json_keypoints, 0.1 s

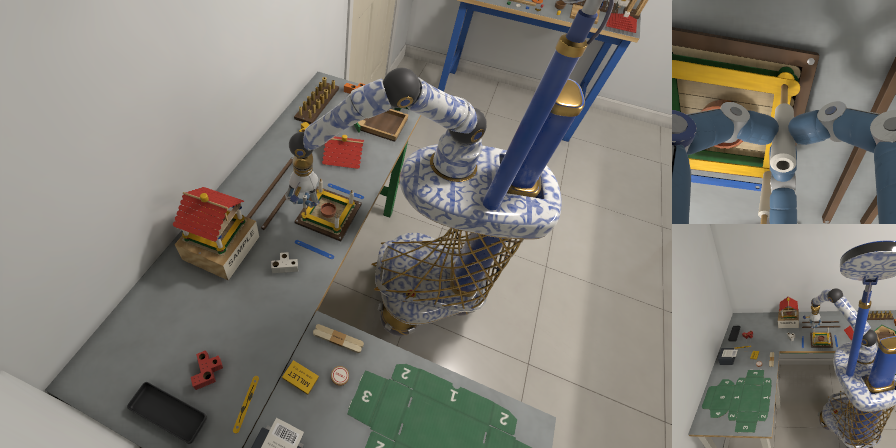R 533 202 98, -1 2 -100, 82 -57 -2, 8, tips 0 -13 132, 11 6 132, -10 5 132. Base. Camera 296 1075 1183, 9 -59 -80, -98 -18 3
{"arm": {"points": [534.1, 200.1, 217.8, 521.0, 210.2, 98.1, 544.1, 194.1, 97.5], "thumb": [0.0, -12.9, 132.2], "index": [11.1, 5.9, 132.1], "middle": [-9.7, 4.9, 132.4]}, "base": [0.0, 0.0, 0.000]}

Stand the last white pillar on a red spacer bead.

{"arm": {"points": [534.0, 200.1, 194.5, 524.4, 208.0, 74.7, 540.8, 196.6, 74.3], "thumb": [0.0, -10.0, 130.5], "index": [6.5, 3.5, 128.8], "middle": [-6.3, 2.4, 130.2]}, "base": [-0.1, 0.1, 0.000]}
